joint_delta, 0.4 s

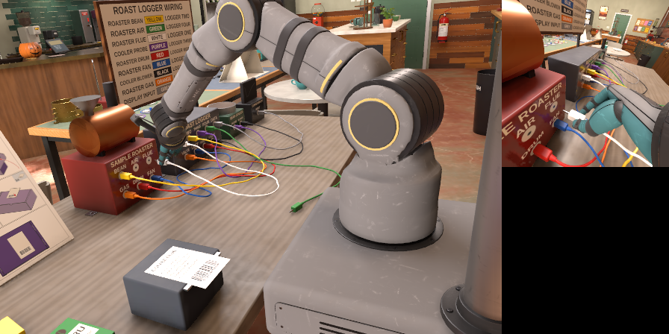R joints 17 54 1 79 98 -28 -24, 641 -239 97, 57 0 -82, -1 -100 0, 4, tips 14 27 104, 14 49 105, 5 38 53. Torso joints 584. Base. Camera 0 523 448, 43 -82 -37, -90 -43 -8

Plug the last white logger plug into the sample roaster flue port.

R510507516481524490455496t501507498i501494498m500500501 B500500500
